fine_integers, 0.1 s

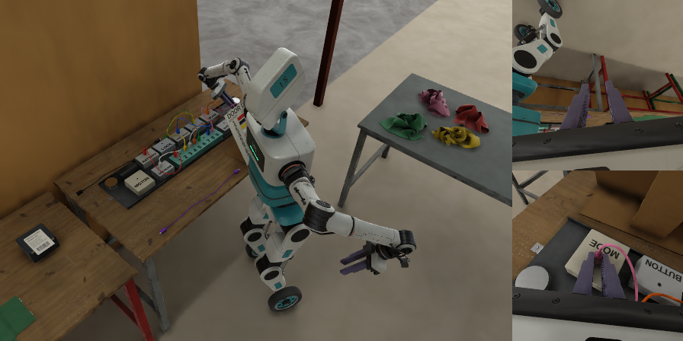R 8 -661 67, -56 43 -70, 61 79 0, 13. L -1 556 225, 50 -30 -81, 52 85 0, 31. Base. Camera 623 1131 1496, -28 -64 -72, -93 35 5
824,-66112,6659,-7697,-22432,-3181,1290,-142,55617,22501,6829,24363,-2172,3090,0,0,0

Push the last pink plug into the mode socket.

824,-66111,6138,-7678,-22497,-3176,0,-162,55513,22560,6831,24366,-2159,3090,1,-2,-4
